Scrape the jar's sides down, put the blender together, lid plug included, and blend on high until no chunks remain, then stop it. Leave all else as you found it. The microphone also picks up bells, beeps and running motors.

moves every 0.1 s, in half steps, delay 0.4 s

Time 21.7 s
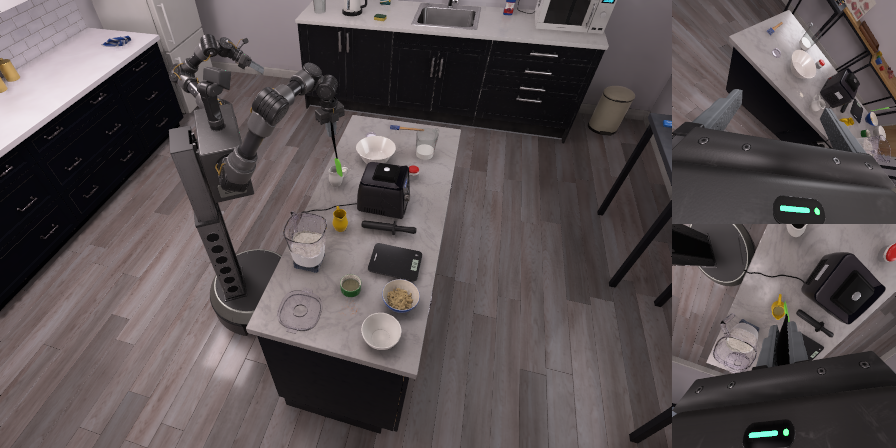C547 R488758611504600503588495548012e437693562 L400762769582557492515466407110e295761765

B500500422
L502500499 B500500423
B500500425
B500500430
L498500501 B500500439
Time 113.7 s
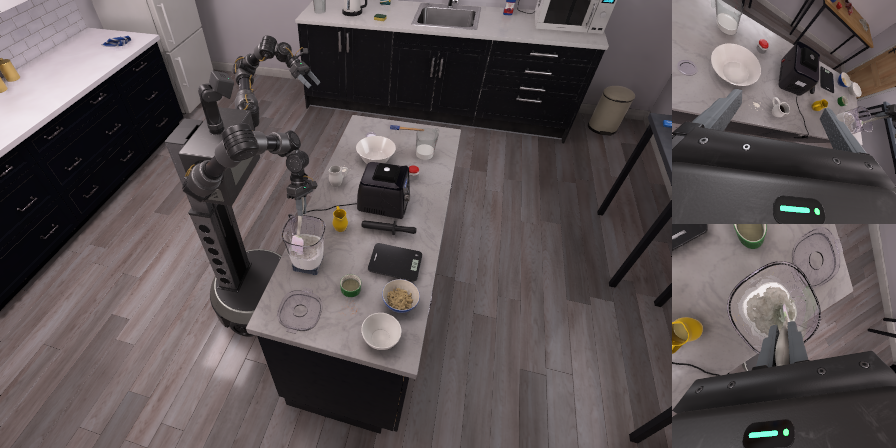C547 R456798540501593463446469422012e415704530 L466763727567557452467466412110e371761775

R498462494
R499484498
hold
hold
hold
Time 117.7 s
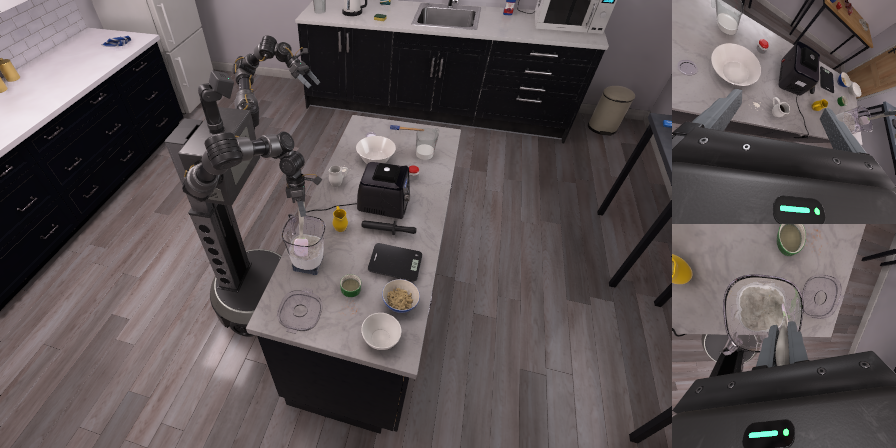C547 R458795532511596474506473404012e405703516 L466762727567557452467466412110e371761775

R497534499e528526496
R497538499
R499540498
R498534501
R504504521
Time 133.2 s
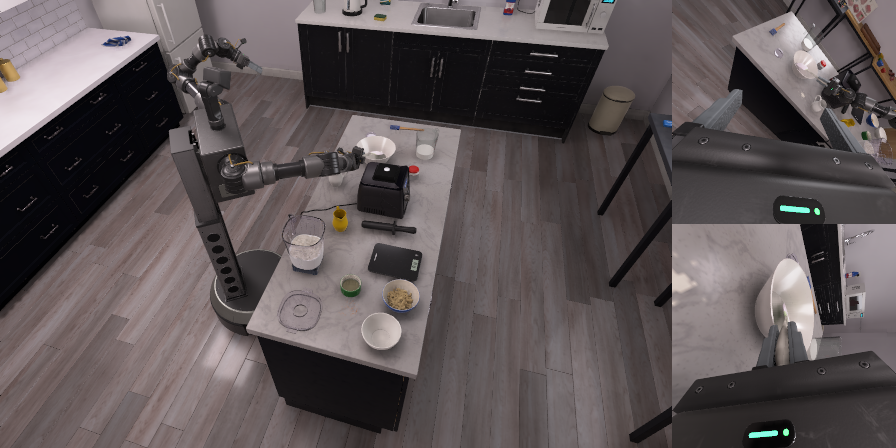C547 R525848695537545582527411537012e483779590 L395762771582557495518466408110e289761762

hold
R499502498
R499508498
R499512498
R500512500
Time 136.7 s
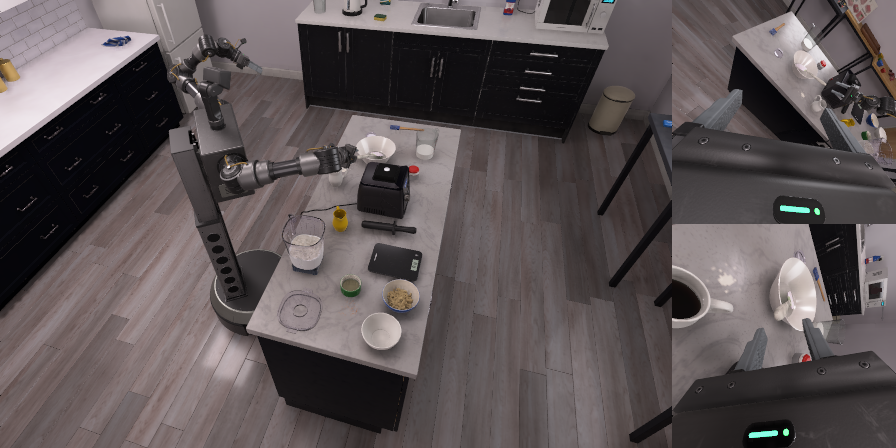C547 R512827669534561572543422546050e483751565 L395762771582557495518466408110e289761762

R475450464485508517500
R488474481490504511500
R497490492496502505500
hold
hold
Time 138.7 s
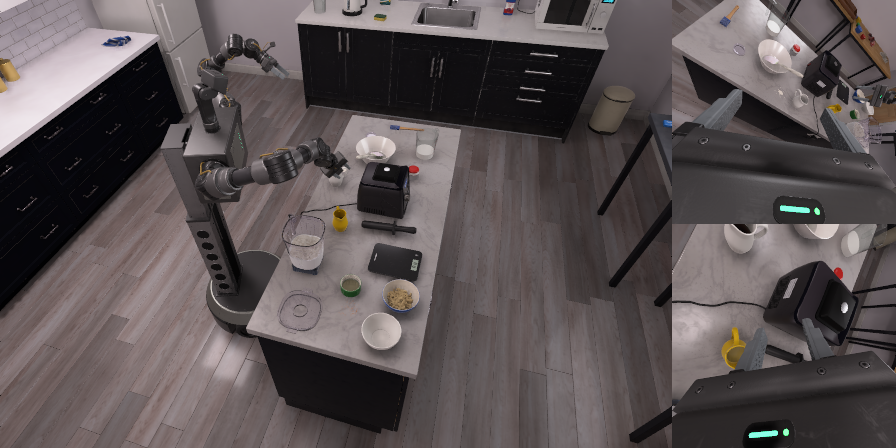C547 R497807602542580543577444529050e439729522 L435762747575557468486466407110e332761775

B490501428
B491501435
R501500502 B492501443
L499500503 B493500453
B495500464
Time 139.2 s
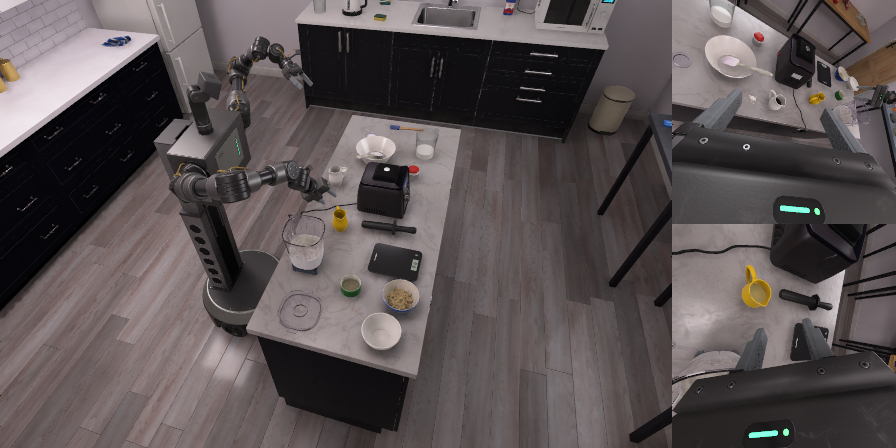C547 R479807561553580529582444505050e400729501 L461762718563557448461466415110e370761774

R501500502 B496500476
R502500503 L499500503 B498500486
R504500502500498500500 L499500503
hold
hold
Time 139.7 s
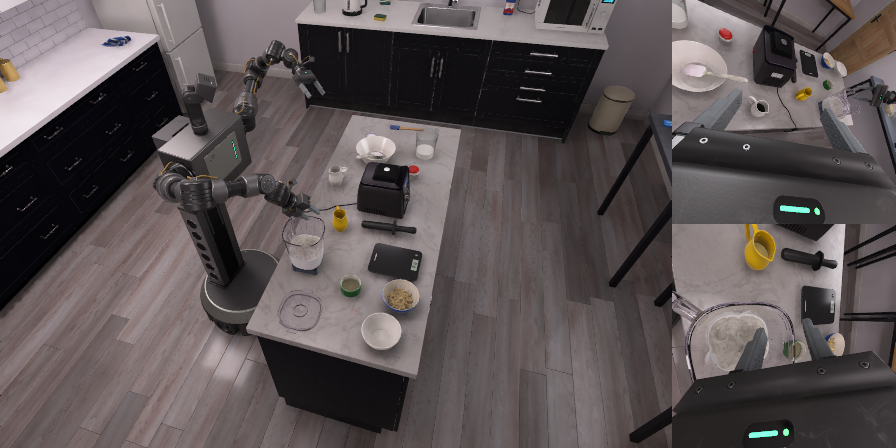C547 R465807542557580521582444492050e378729495 L471762700554557439448466422110e390761769

L500500500
hold
hold
R487502499502502506500
R473504495501506513500
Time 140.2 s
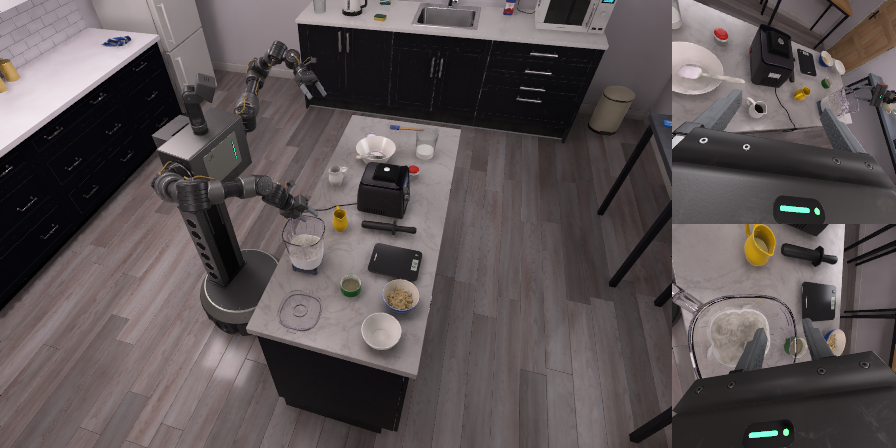C547 R465807541557580521582444492050e377729495 L471763699554557438447466422110e390761769

R450508492502510525500
R433510491501512532500
R423512490503514538500
R420512489504514540500
R422512488504514540500
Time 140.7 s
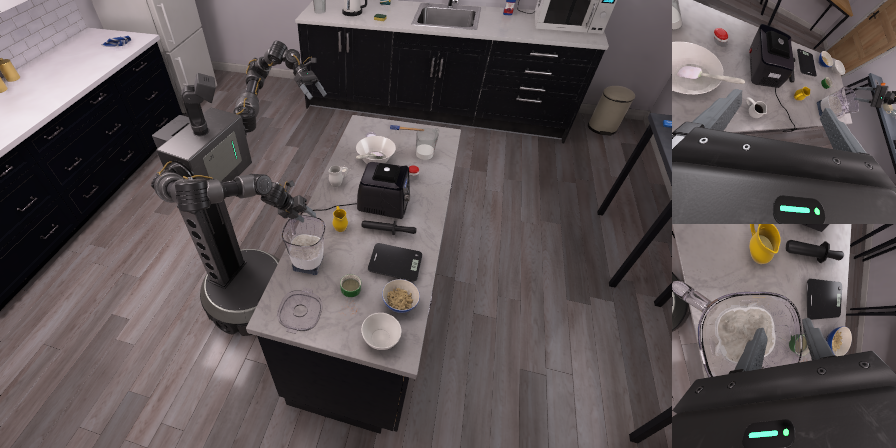C547 R460808541551584520586451489050e376728495 L471763699554557438447466422110e390761769

R424512489503514538500
R436508493501510532500
R455504496501508523500
R477502498500504512500
hold
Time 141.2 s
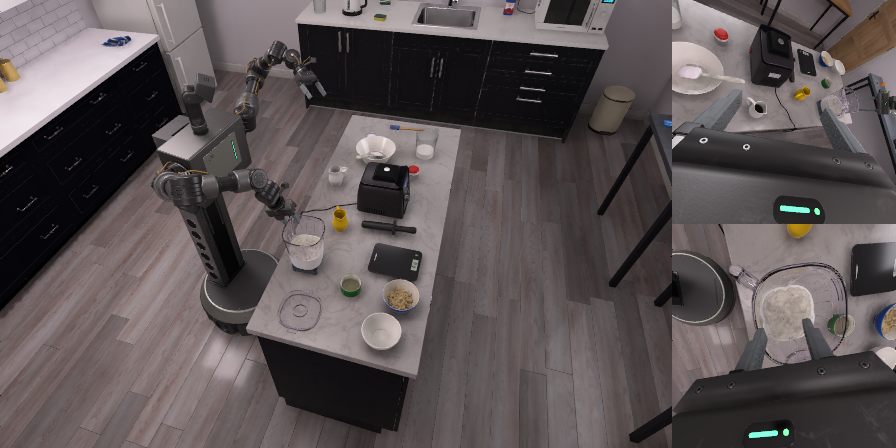C547 R441811538524595518595480477050e373724496 L471763699554557438447466422110e390761769

hold
hold
R498514501e505502504
R498530504501498502500
R499548506
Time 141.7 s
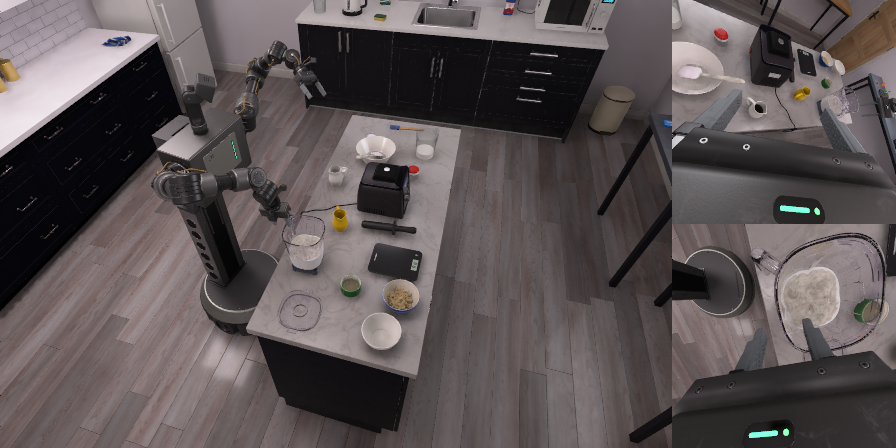C547 R435812537515597517596490474050e373723496 L471763699554557438447466422110e390761769

R503560508
R506568510
R507570512
R510566512
R509562511
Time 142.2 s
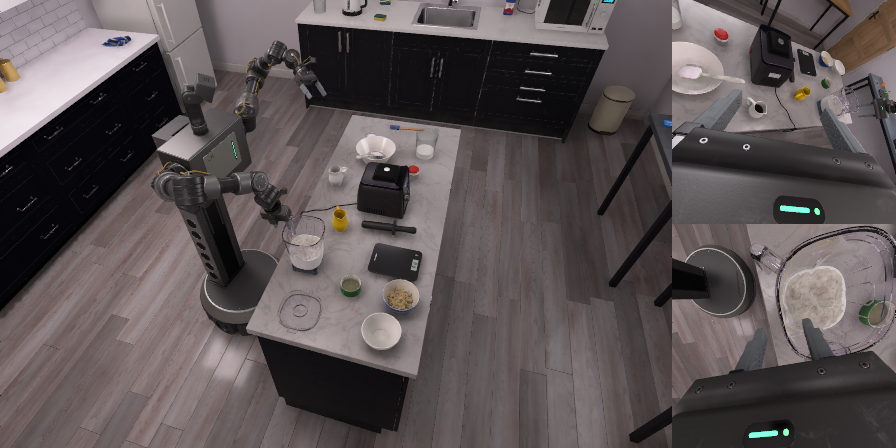C547 R435818538514597518596491475050e375725496 L471762699554557438447466422110e390761769

R508550509
R503536505
R502518503
hold
hold
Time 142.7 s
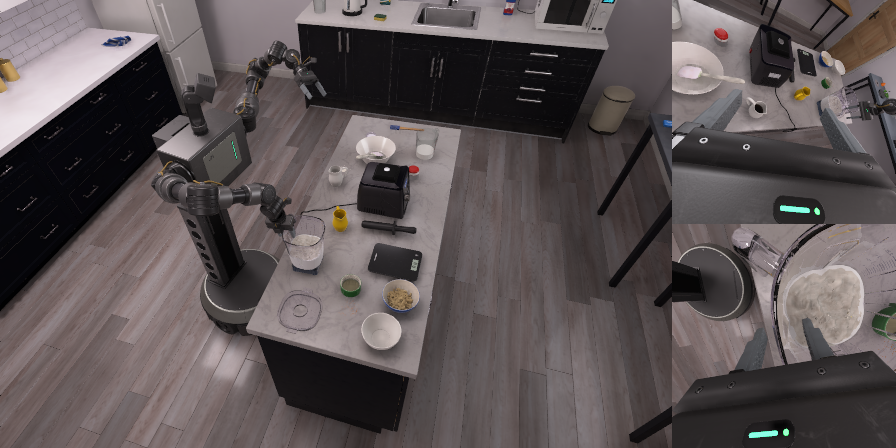C547 R438835541514597518596491475050e384737496 L471763699554557438447466422110e390761769

R498498501500500500460
R497500499500500500460e500492504
R499500498500500500460e500492504
R500500500500500500461e501496502
hold
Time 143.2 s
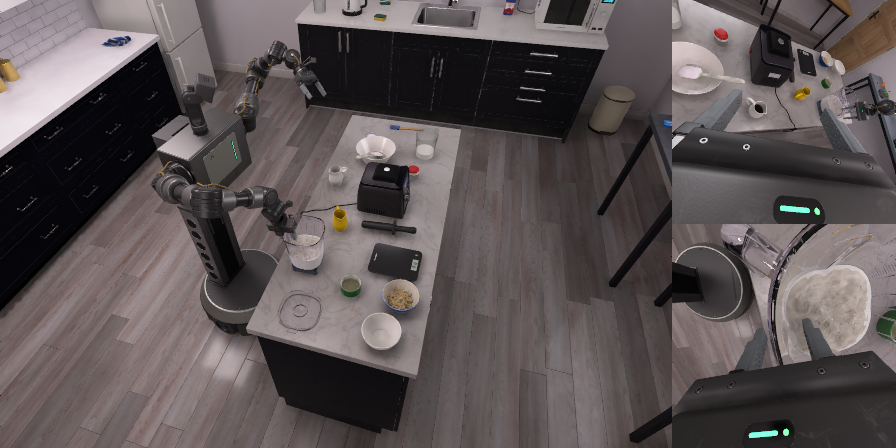C547 R438838541514597518596491475050e385739496 L471762699554557438447466422110e390761769

hold
hold
R496500500
hold
hold
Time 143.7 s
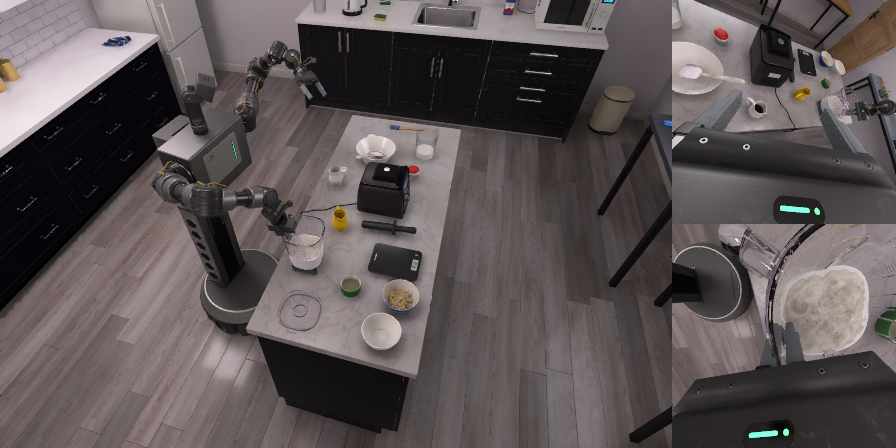C547 R438838541515597518596490475006e385738496 L472763699554557438447466422110e390761769

R497492499500500500500
R497482499500500496500
R500460500497500488500
R504434500495500482500
R507406500495502482500
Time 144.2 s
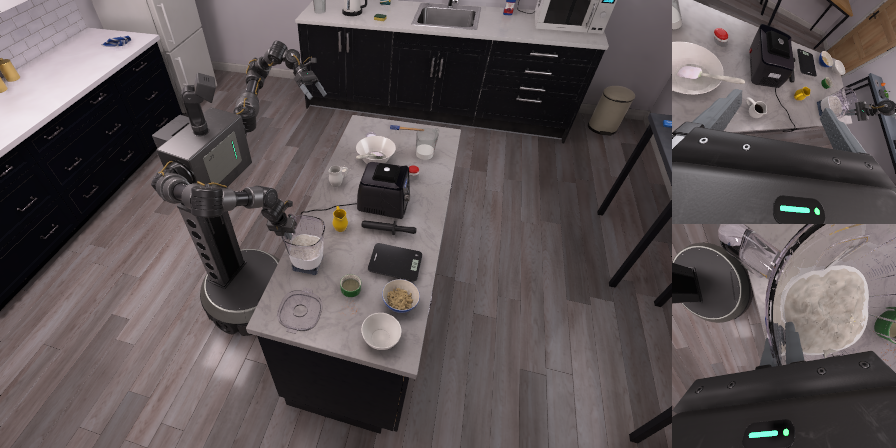C547 R438838541515597518596490475006e385738496 L472763699554557438447466422110e390761769

R511390495497506483500
R523376483496514486500
R537384469497522488500e464446511
R545398460497530488500e474454514
R547408458497532488500e482464516
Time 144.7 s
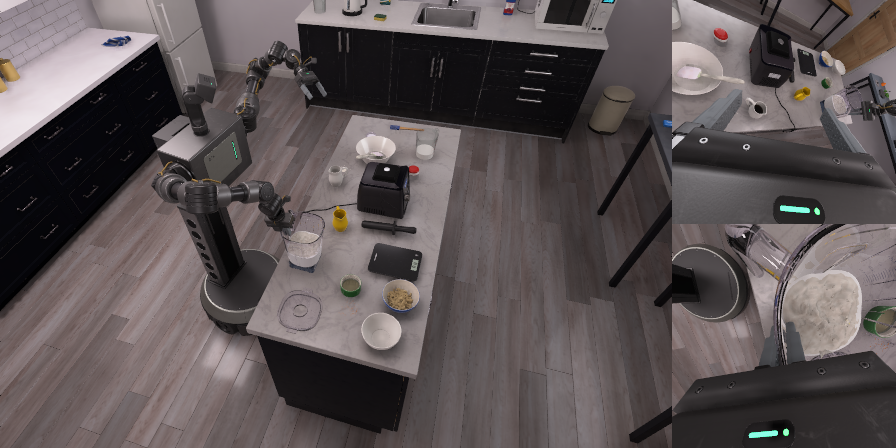C547 R438828541518597516596487474008e381733496 L472762699554557438447466422110e390761769

R547408458497532488500e484464520
R545408460495530489500e489464524
R544408461495530489500e494466528
R543408459494532490500e499466532
R543410459494532490500e504470536
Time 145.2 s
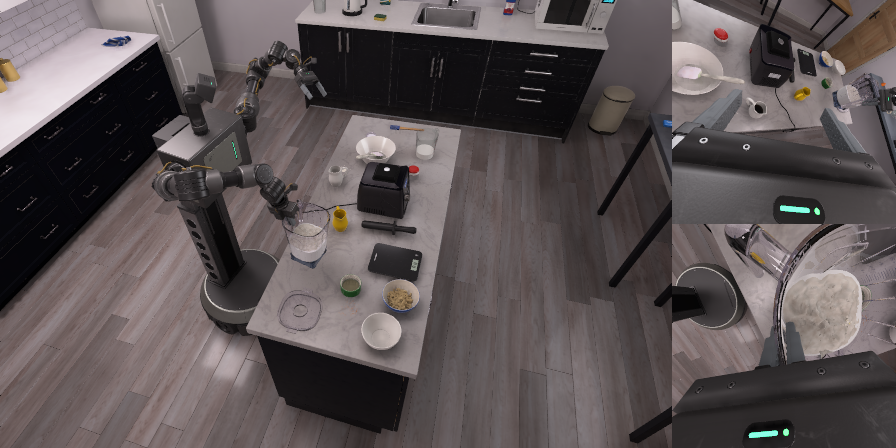C547 R448804532521597512587487452008e376720501 L472763699554557438447466422110e390761769

R543412459494532490500e507470541
R543412459494530490500e513474546
R543412459493530493500e519476557
R543410459493530493500e526480564
R539414461490530492500e529486569
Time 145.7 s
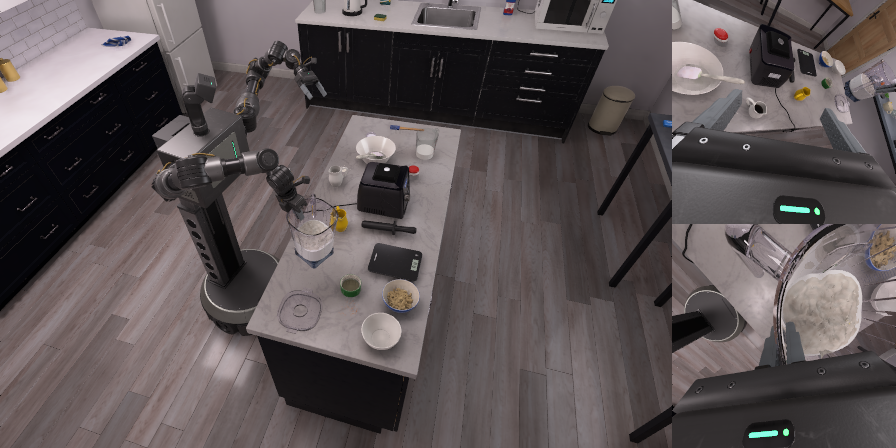C547 R458788523522597507573488432008e378715507 L472763699554557438447466422110e390761769

R530426469490524492500e525494558
R521444477489516493500e517498541
R509464487491508494500e503498519
Re494494506
hold
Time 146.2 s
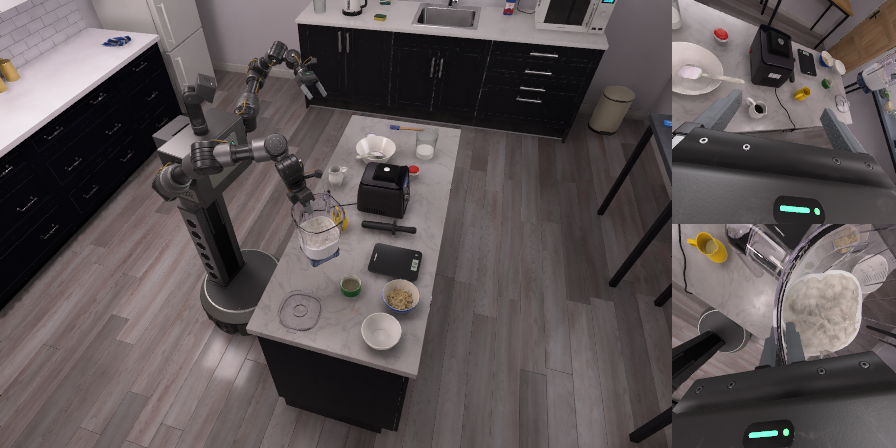C547 R469769513523597501552489415008e388713526 L472763699554557438447466422110e390761769

hold
R498482501
hold
hold
B500500502
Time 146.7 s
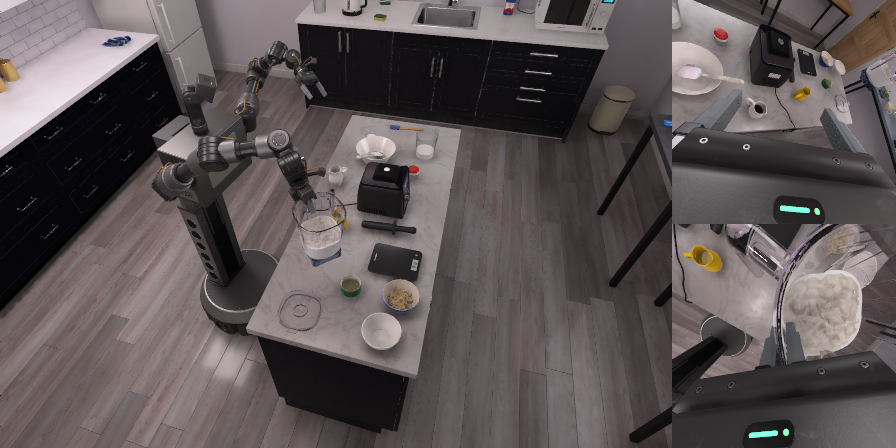C547 R470767511524597500549488413008e390713528 L472763699554557438447466422110e390761769

B502500510
B504500522
R502480506 B507500535
R505482508 L496502509 B509500545
R504484510 B511501555
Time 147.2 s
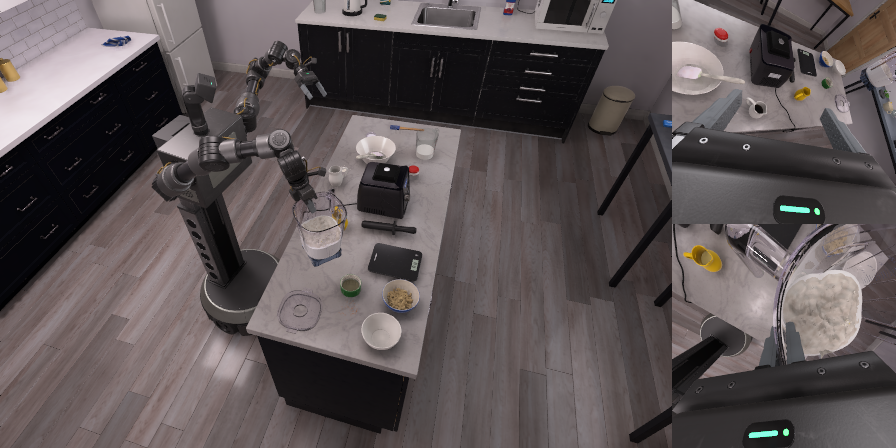C547 R471767512523597500549489414008e391713529 L471763700554557439448466422110e389761769

L496500509 B512501563
B513501570
R496480500490500492500 L492498505 B514501575
R497480502489500490500 L490498504 B515501581
B516501583
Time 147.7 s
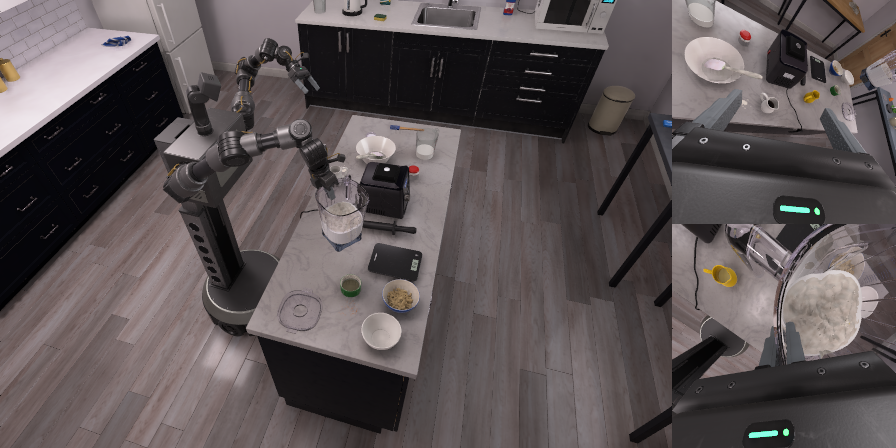C547 R493768535523597504563488423008e411714538 L461763719564557449462466414110e368761774

B516501583
R496482500493500493500 B516501583
R496482498492500491500 B516501580
B515501575
B513501567
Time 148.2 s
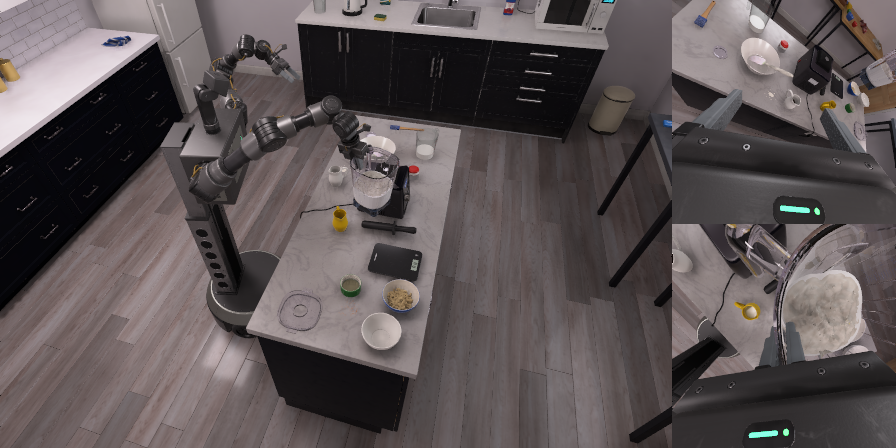C547 R520767579522597510582487444008e440713558 L437763748576557469487466407110e333761773

B511501561
R494482494 B510501551
L493498497 B508501541
L495498496 B506500529
R497482492496502490500 B503500518
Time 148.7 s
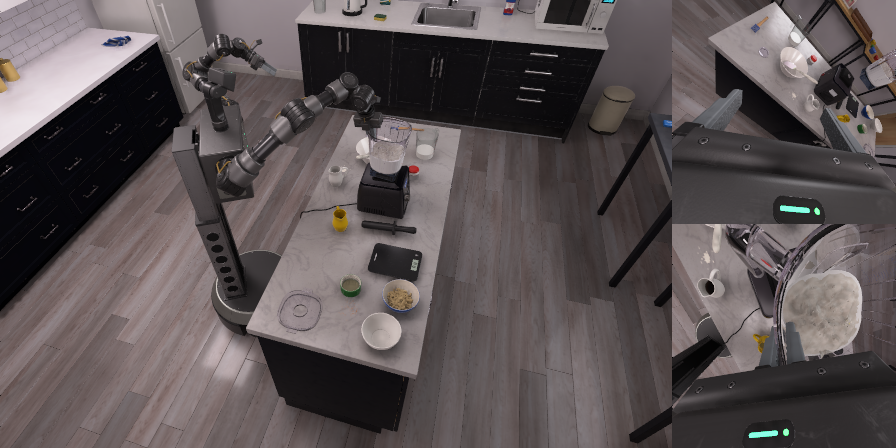C547 R532767625519597514594486468008e460713585 L409763767581557489512466407110e302761764

L495496496
R497480492 L495496496
hold
R498480497497500488500
R497482499499500487500
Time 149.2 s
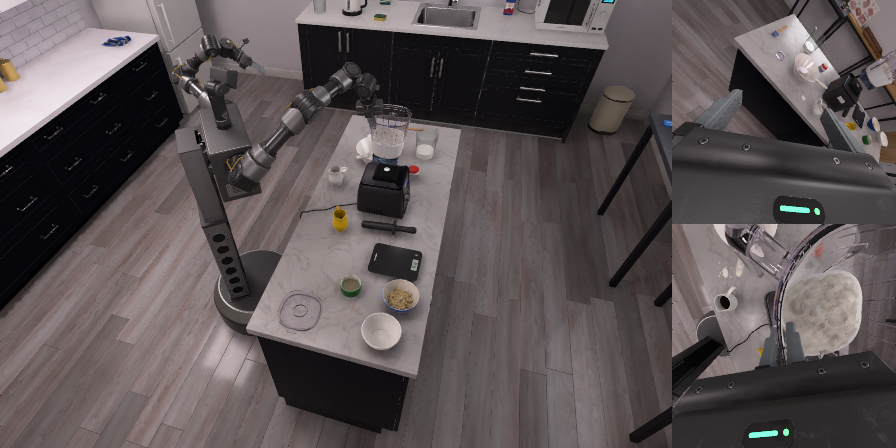C547 R534768642518597516596486476008e466713595 L398763771582557497521466408110e291761759

hold
R497482499500500488500
hold
hold
hold
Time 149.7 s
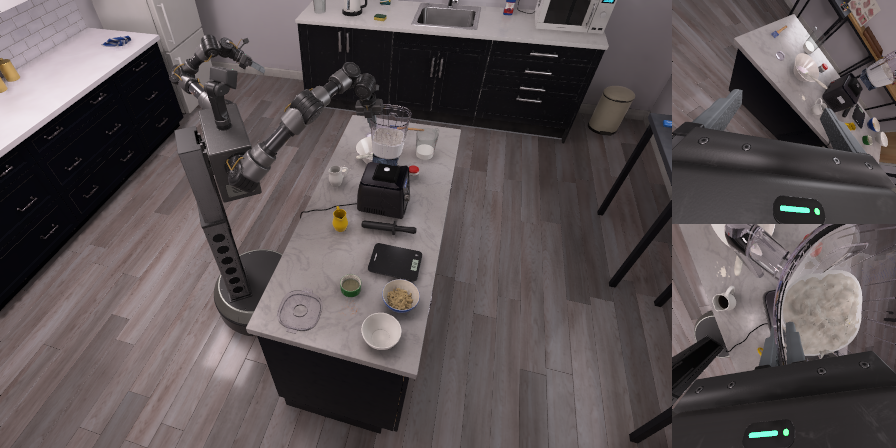C547 R534767641519597516596485476008e466712593 L398763771582557497520466408110e291761759

R493498493
R495510484497502488500
R498518478499504487500
R501514478
R499502487
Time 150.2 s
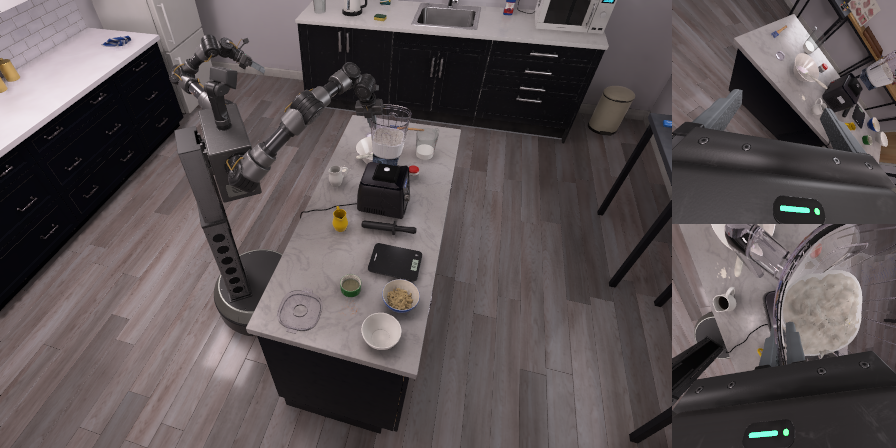C547 R534768641520597516596484476008e466712592 L398763771582557497520466408110e291761759

hold
hold
R494480502
hold
R497486495
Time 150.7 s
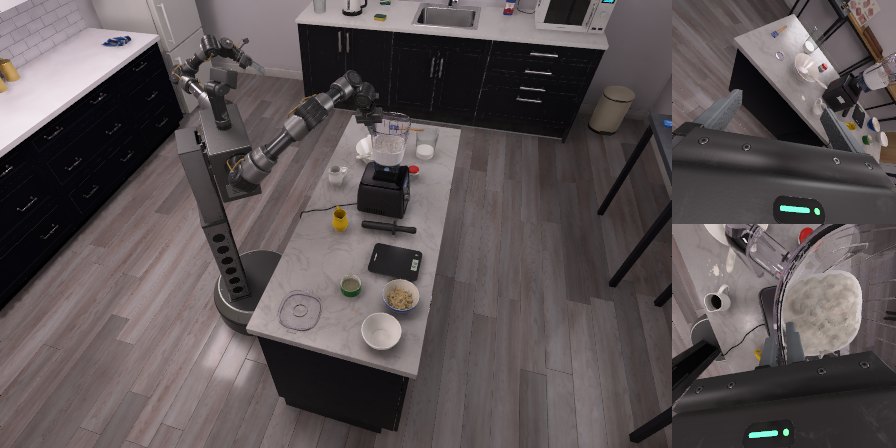C547 R534775637521596516595484474008e470714584 L399762771582557497520466408110e291761759

R500490496
R499494498
R497494499
R497494499
R496494498
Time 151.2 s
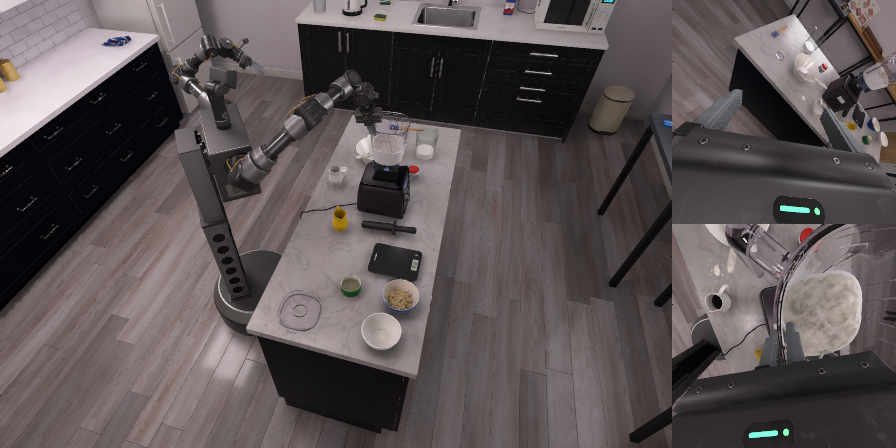C547 R534775637521596516595483474008e470713584 L398763771582557497520466408110e291761759

R496494498
R498494497
R499494498
R499494498495500489500
R497494499
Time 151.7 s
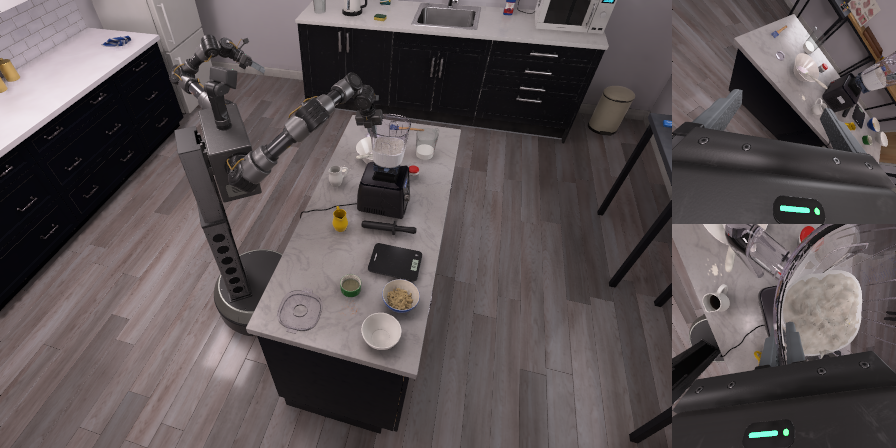C547 R534778637521596516595483474008e471715583 L398763771582557497520466408110e291761759

R496494498
R496494498
R495496496
R496496498
R496496498
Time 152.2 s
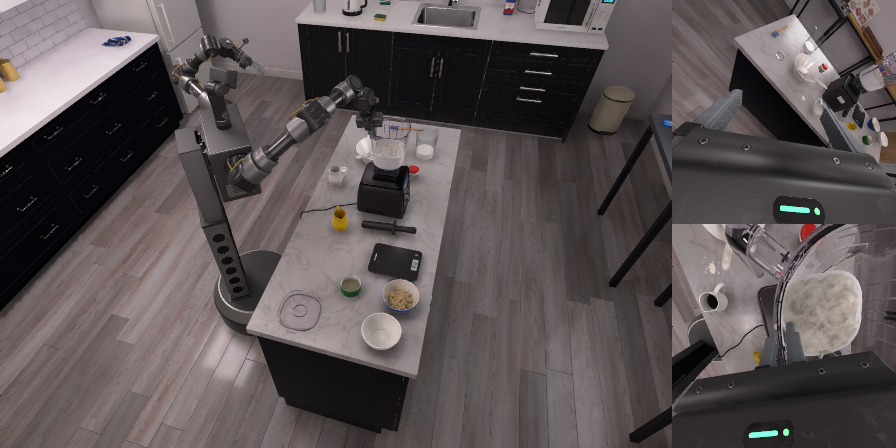C547 R535781637521597515595483474008e472716583 L398763771582557497520466408110e291761759

R496494500
R497494499
R497494499
R496494498
R496494498
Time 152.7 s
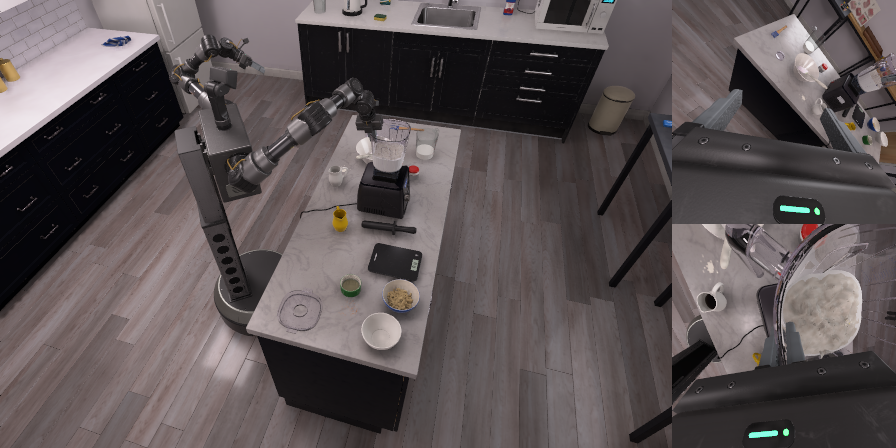C547 R534784637521597515595483474008e473717582 L398763771582557497520466408110e291761759

R496494498
R497496499
R497498499
R497496499
R497494499
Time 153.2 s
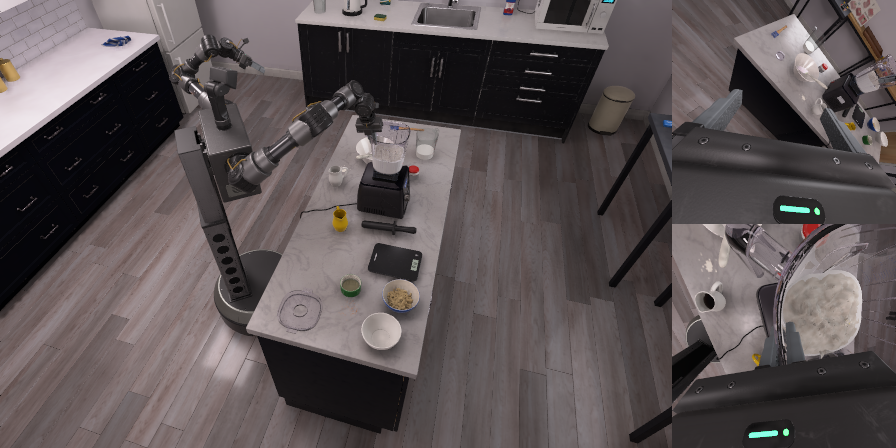C547 R534787637521597515595483475008e474719581 L398762771582557497520466408110e291761760

R500494500
R500494500
hold
hold
R501496502
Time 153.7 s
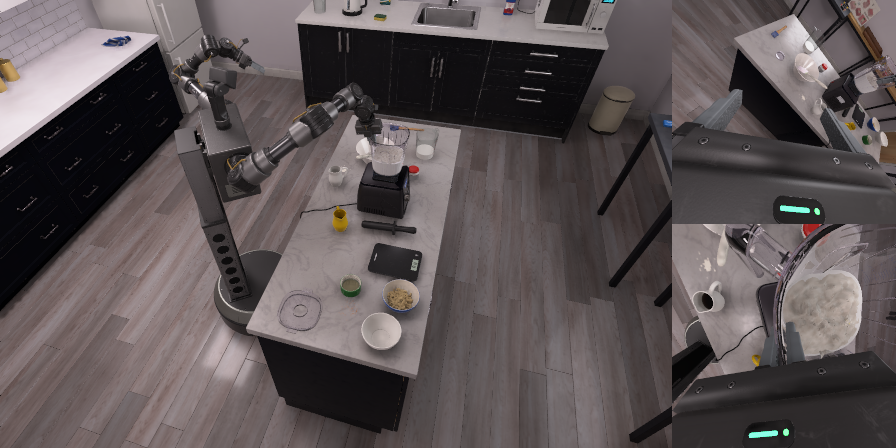C547 R534789637522596515595482474008e475719580 L398762771582557497520466408110e291761759

R501498502
R501500502
R501504502
hold
hold
